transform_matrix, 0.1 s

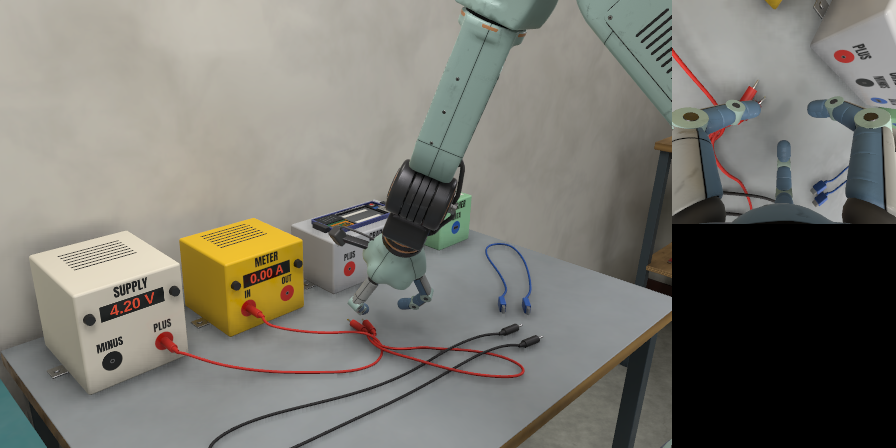R 511 -12 48, 48 -23 -85, 0 -97 26, 58, tips 0 -37 139, 32 19 140, -32 19 140. Base. Camera -104 636 514, 69 -62 -36, -67 -74 0
matrix: 0.877 0.002 0.481 0.511 0.126 -0.966 -0.225 -0.012 0.464 0.258 -0.847 0.048; gripper: 0.058; thumb: 0.000 -0.037 0.139; index: 0.032 0.019 0.140; middle: -0.032 0.019 0.140
base: 0.000 0.000 0.000

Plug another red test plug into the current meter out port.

matrix: 0.881 -0.037 0.472 0.513 0.090 -0.966 -0.244 -0.014 0.465 0.258 -0.847 0.048; gripper: 0.059; index: 0.033 0.019 0.140; middle: -0.033 0.019 0.140
